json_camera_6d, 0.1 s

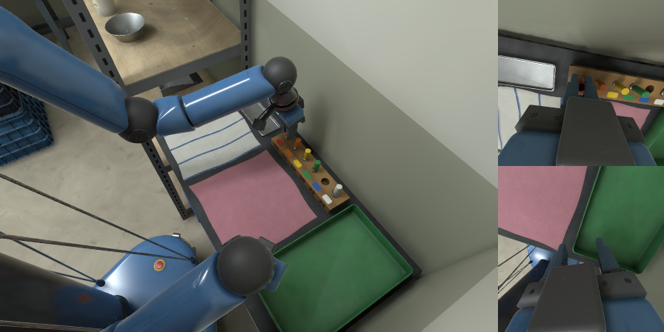R 29 204 590, 15 32 94, 87 40 -28, 56. L 116 -103 812, 22 42 88, 51 72 -47, 14. Base. Camera 695, -1 -54 -84
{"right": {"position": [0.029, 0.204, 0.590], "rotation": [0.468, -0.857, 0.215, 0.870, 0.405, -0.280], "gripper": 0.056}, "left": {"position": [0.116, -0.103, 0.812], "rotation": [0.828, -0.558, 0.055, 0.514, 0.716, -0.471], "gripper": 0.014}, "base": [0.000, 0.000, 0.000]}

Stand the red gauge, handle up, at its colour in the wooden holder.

{"right": {"position": [0.029, 0.204, 0.590], "rotation": [0.468, -0.857, 0.215, 0.870, 0.405, -0.281], "gripper": 0.056}, "left": {"position": [0.115, -0.102, 0.814], "rotation": [0.828, -0.559, 0.054, 0.514, 0.716, -0.473], "gripper": 0.008}, "base": [0.000, 0.000, 0.000]}
